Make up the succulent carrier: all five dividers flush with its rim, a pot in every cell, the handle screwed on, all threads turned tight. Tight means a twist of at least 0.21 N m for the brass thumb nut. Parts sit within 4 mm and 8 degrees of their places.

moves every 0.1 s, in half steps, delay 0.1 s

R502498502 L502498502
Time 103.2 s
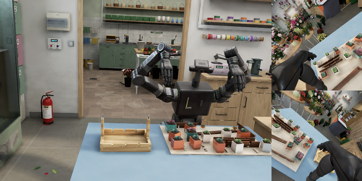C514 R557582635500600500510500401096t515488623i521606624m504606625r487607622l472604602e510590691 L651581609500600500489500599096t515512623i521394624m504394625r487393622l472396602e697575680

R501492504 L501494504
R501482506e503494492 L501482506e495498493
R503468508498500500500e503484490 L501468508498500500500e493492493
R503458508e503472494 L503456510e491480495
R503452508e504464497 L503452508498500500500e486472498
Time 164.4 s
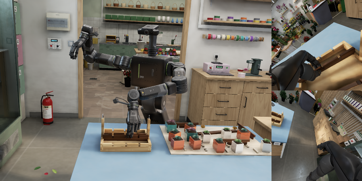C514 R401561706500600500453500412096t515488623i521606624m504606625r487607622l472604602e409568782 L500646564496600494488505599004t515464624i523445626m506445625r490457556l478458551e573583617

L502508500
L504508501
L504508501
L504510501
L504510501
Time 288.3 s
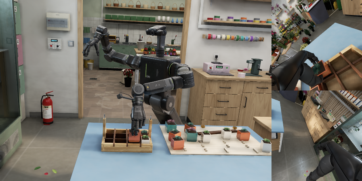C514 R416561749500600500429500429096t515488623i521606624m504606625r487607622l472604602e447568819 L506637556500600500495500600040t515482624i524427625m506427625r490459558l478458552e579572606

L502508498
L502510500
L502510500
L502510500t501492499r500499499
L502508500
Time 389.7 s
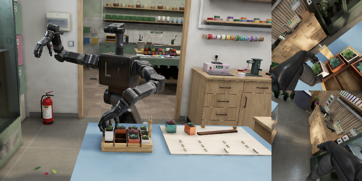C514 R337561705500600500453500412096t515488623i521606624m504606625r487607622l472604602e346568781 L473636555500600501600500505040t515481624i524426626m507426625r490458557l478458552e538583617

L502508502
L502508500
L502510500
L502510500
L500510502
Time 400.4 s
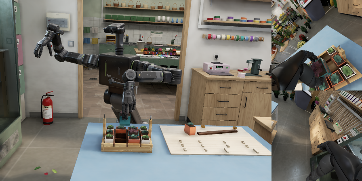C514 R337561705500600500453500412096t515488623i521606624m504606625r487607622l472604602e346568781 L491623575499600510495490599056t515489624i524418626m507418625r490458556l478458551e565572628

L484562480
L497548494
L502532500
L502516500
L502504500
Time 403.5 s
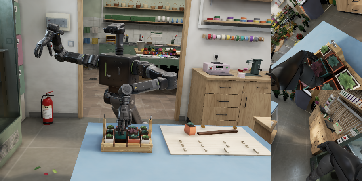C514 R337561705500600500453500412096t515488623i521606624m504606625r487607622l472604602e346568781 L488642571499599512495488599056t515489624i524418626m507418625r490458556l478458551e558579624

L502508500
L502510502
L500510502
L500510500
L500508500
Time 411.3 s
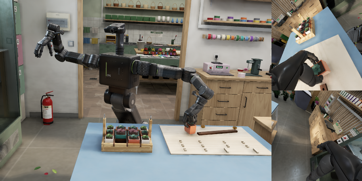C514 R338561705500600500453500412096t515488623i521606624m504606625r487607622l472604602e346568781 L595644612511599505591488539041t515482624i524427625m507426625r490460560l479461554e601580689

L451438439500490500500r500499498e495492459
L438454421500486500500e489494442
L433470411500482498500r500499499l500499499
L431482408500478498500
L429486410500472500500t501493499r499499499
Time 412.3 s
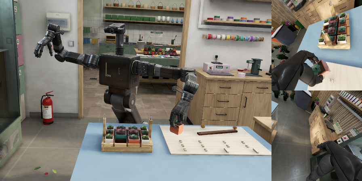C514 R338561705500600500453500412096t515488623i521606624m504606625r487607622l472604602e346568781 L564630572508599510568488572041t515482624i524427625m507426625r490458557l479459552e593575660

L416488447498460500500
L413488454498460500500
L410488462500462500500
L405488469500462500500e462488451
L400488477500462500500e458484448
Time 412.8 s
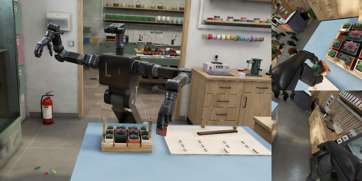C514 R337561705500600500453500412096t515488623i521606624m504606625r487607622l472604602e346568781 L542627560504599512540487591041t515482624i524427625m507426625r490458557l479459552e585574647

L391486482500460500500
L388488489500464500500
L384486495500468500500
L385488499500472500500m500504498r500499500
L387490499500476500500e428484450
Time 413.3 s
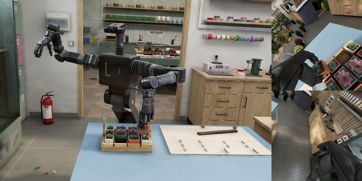C514 R337561705500600500453500412096t515488623i521606624m504606625r487607622l472604602e346568781 L514625556501599513510487599041t515482624i524427625m507426625r490458557l479459552e572571633

L389502500500480500500e421486453
L395516500500482500500
L417534501500488500500
L451546502
L480544499
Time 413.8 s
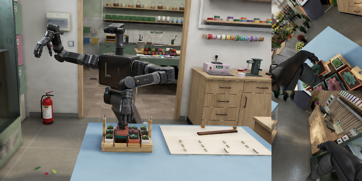C514 R337561705500600500453500412096t515488623i521606624m504606625r487607622l472604602e346568781 L489629555499599513496487599041t515482624i524427625m507427624r490458557l479459552e553569622

L496532499
L502516500
hold
hold
L502498502
hold
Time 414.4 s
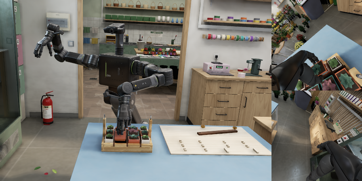C514 R337561705500600500453500412096t515488623i521606624m504606625r487607622l472604602e345568781 L487635555499599513496487599041t515482624i524427625m507427624r490458557l479459552e550572621

L502498500
hold
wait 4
L504498503
hold
hold
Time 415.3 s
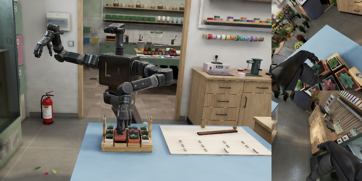C514 R337561705500600500453500412096t515488623i521606624m504606625r487607622l472604602e345568781 L488635555499599513496487599041t515482624i524427625m507427624r490458557l479459552e550573621

hold
hold
L502500498502498500500
L504504499
L504506497
L504506497502500500500
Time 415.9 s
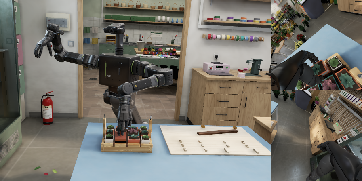C514 R337561705500600500453500412096t515488623i521606624m504606625r487607622l472604602e345568781 L488636555499599513495486599041t515482624i524427625m507427624r490458557l479459552e550573621

L504508499
L502510500
L502510502
L500508502
L500508500
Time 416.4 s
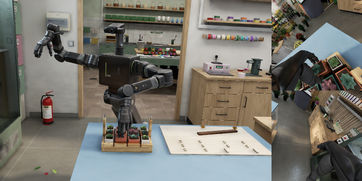C514 R337561705500600500453500412096t515488623i521606624m504606625r487607622l472604602e345568781 L489639555499599514495486599041t515482624i524427625m507427624r490458557l479459552e550574620

L502510500
L502512500
L502510502
L500508502
L500508500
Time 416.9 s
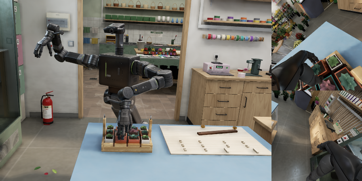C514 R337561705500600500453500412096t515488623i521606624m504606625r487607622l472604602e345568781 L489642555499599514495486599041t515482624i524427625m507427624r490458557l479459552e550575620

L502508500
L502510500
L502510502e498496500
L500510502
L500508502
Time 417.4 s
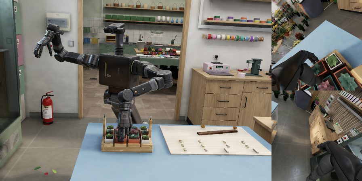C514 R337561705500600500453500412096t515488623i521606624m504606625r487607622l472604602e346568781 L489645555499599514495486599041t515482624i524427625m507427624r490458557l479459552e549576620

L502510502
L502506502
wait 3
L500498500t500497500i499502500m500502500
L500498498t500501500i500501500m500501500
Li500499500m500499500
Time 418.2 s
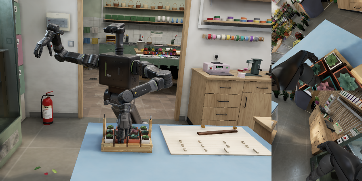C514 R337561705500600500453500412096t515488623i521606624m504606625r487607622l472604602e346568781 L489647555499599514495486599041t515482624i524427626m507426624r490458557l479459552e549576620

L502496500t500501500i500498500m500498500
L502480500t500502500i500497500m500497500
L508460501t500503500i500497500m500497500
L532444500t500503500
L564442502500498500500t500496500i500504500m500502501r500502509l500502508
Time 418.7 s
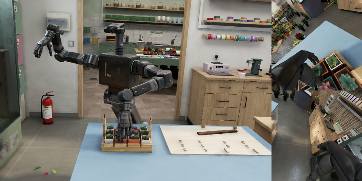C514 R337561705500600500453500412096t515488623i521606624m504606625r487607622l472604602e346568781 L489643555499599514495486599046t515485624i524424626m507423625r490458557l479459552e550575620

L593456502t500494500m500504501
L606478504500498500500
L614496505498498500500t500498500m500501500r500500502
L614504505498498500500t500494499i499504499m499503499r500500499l501499499
L616508505498496500500t500501500i500501500m500501500r501500500l501500500
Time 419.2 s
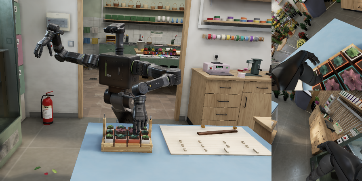C514 R337561705500600500453500412096t515488623i521606624m504606625r487607622l472604602e346568781 L511635556499599513493487599039t515480624i524427626m507426626r490460566l478461560e566573629

L614506505498496500500t500496499i499502499m500503499r500500499l501500499
L614506505498496500500t500501500i500498500m500500501r500500501l500500501
L612506507496496499500m499500500
L614508511496496499500t500501501m500499500
L611506516496494499500
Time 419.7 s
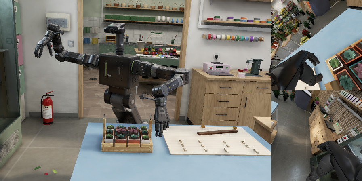C514 R337561705500600500453500412096t515488623i521606624m504606625r487607622l472604602e346568781 L540637558498599511490489599035t515478624i523428625m506428626r490460566l479461560e581575643

L610506522496494499500
L608506526496494499500l500500499
L609506532494494499500
Re498500500 L606506538494494499500e536508567
L603508544496494499500
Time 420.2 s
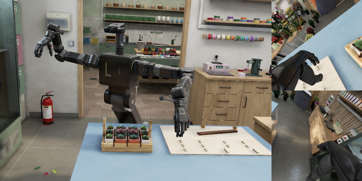C514 R337561705500600500453500412096t515488623i521606624m504606625r487607622l472604602e346568781 L569639564498600507485493599036t515479625i524428625m506428625r490460566l478461560e592575658

L599508547496494499500
L600508553496494497500
L595506557496494497500
L593504561496494499500e520508575
L590506564496494499500e516512577
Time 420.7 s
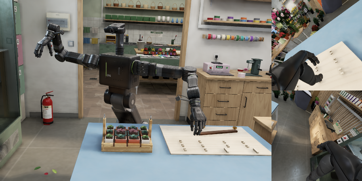C514 R338561705500600500453500412096t515488623i521606624m504606625r487607622l472604602e346568781 L595641578499600503480497598036t515479625i524428625m506428625r490460566l478461559e599576676

L588506568496494499500
L583506571498496498500
L583506573498496498500
L581506573498496500500e501510569
L583506573498496500500e500520563
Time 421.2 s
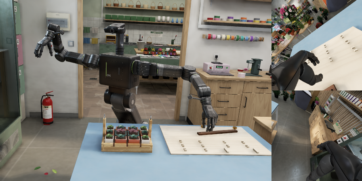C514 R338561705500600500453500412096t515488623i521606624m504606625r487607622l472604602e346568781 L617643596500600500476500597036t515479625i524428625m506428625r490460566l478461559e601578695

L583506573498498500500
L581510573
L576518568498498500500
L556526550
L536532531
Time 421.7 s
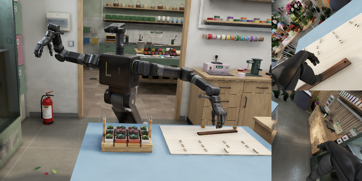C514 R338561705500600500453500412096t515488623i521606624m504606625r487607622l472604602e346568781 L638645615500600498473502596036t515479625i524428625m506428625r490460566l478461559e600583708

L515528512
L503522504
hold
L498502500
hold
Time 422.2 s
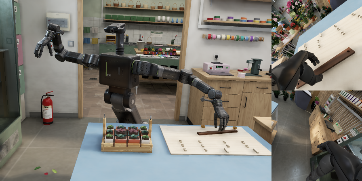C514 R338561705500600500453500412096t515488623i521606624m504606625r487607622l472604602e346568781 L643652620500600497473503596036t515479625i524428625m506428625r490460566l478461559e599587709

hold
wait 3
L497498496
hold
L496498497
hold
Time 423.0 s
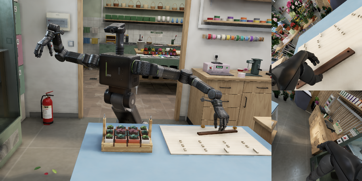C514 R338561705500600500453500412096t515488623i521606624m504606625r487607622l472604602e346568781 L642652619500600497473503596036t515479625i524428625m506428625r490460566l478461559e600587709

hold
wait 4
L498508498500500498500
L498518498
L499522496
L498518498500500498500t500497500i500502500m500502500
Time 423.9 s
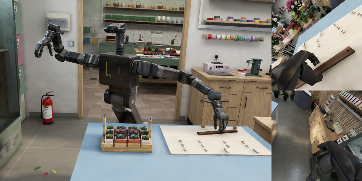C514 R338561705500600500453500412096t515488623i521606624m504606625r487607622l472604602e346568781 L642655619500600497473503596036t515479625i524428625m506428625r490460566l478461559e599588709

L498512498t500494500i500504500m500505500
L498508500
Lt500495500i500504500m500505500
Lt500495500i500504500m500505500
L500500498t500495500i500504500m500505500
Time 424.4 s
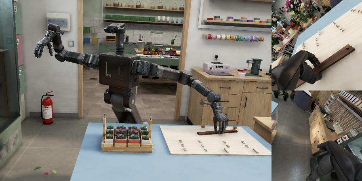C514 R337561705500600500453500412096t515488623i521606624m504606625r487607622l472604602e346568781 L642657619501600498473503596025t515473625i524432625m506433625r490460566l478461559e599589708

Lt500500499i500504500m500499500
Lt500497499i500499500m500501499
Lt500492498i500501500m500503499r500500498l501500499
Lt500489498i499502499m500505499r500500497l501500497
Lt500490498i499503499
Lt500492498i499504499r500500497
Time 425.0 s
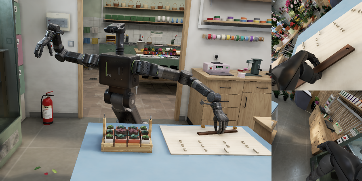C514 R337561705500600500453500412096t515488623i521606624m504606625r487607622l472604602e346568781 L643657619501600498473503596023t515472624i524434625m507434625r490460565l479461558e599589708

L496490497i500504499r500500497l500500498
L492470497l500500498
L472452496r500500497l500499498
L438444494
L406448492500502500500m499505498r500500497l500499498e500458534
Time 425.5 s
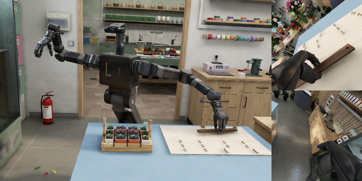C514 R338561705500600500453500412096t515488623i521606624m504606625r487607622l472604602e346568781 L641652618501600497473503596022t515471624i524434625m507434626r490460561l479460555e600586709

L391456488
L387462487500504500500
L383466487t501492498r500499499l500499498
L383466487502504502500
L385466487502504502500e500492500
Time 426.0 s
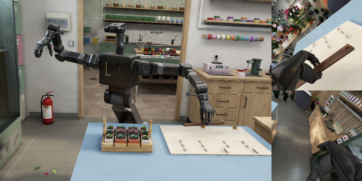C514 R337561705500600500453500412096t515488623i521606624m504606625r487607622l472604602e346568781 L615642616502600497475503597022t515471624i524434625m506435625r490460558l478459552e599576715

L385466485500506502500r499499499e501500492
L383468483500506502500e503506480
L384466479500506502500
L386466475500506500500
L389466471502508500500
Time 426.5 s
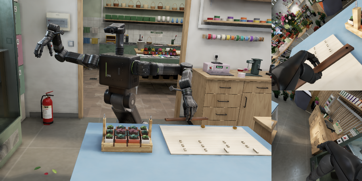C514 R337561705500600500453500412096t515488623i521606624m504606625r487607622l472604602e345568780 L585633611501600497480503598022t515471624i524434625m506435625r490458557l478458551e600575711

L389468469502508500500e506506426
L390468465500508502500
L390466463500508502500
L392468462500508500500
L393468458500506500500
